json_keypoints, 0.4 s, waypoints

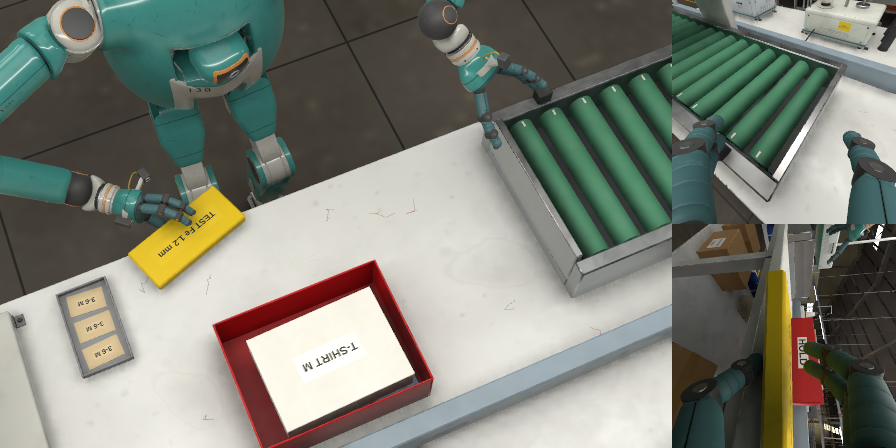R 386 -168 15, 63 77 -10, 7 7 100, 43, tips 0 -31 145, 12 29 146, -12 29 147. L 518 465 205, 63 43 -65, 53 -85 -6, 126, tips 0 75 145, 12 -74 147, -12 -73 147. Camera 1338 -212 1767, -42 16 -89, 39 92 -2
{"right": {"points": [309.7, -260.3, 26.9, 383.6, -170.4, -16.0, 387.9, -166.1, 46.4], "thumb": [0.0, -30.6, 145.2], "index": [11.5, 29.1, 146.3], "middle": [-11.5, 29.3, 146.8]}, "left": {"points": [442.5, 412.8, 282.4, 556.3, 403.0, 200.5, 479.5, 527.0, 209.3], "thumb": [0.0, 75.0, 145.3], "index": [11.5, -73.7, 146.9], "middle": [-11.5, -73.4, 146.6]}}

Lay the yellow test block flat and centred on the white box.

{"right": {"points": [308.0, -254.9, 26.8, 382.8, -164.9, -9.7, 386.3, -161.6, 39.6], "thumb": [0.0, -22.1, 145.2], "index": [11.5, 20.6, 146.3], "middle": [-11.5, 19.8, 145.8]}, "left": {"points": [442.5, 412.7, 282.2, 556.2, 402.9, 200.3, 479.4, 526.9, 209.1], "thumb": [0.0, 75.6, 145.5], "index": [11.5, -73.6, 147.0], "middle": [-11.5, -73.7, 146.9]}}
